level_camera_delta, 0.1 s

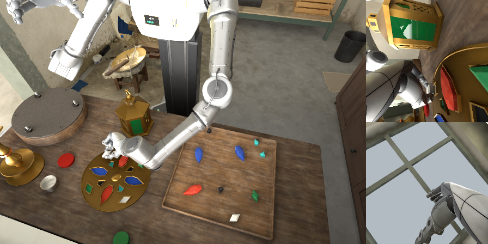R -303 216 507, 43 13 -89, -85 -28 -45, 104, tips 9 -10 133, 25 112 135, 7 113 135, -11 113 131. L -328 775 477, -73 67 -15, 25 6 -97, 7, tips 16 -34 134, 17 -66 135, 7 -48 68, -11 -47 60. Base. Camera 806, -2 77 63, 100 2 0

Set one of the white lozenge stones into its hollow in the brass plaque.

R501500500500500500500 L501502500502512498493t504485496i502515495m500500500r500501500 B500500500
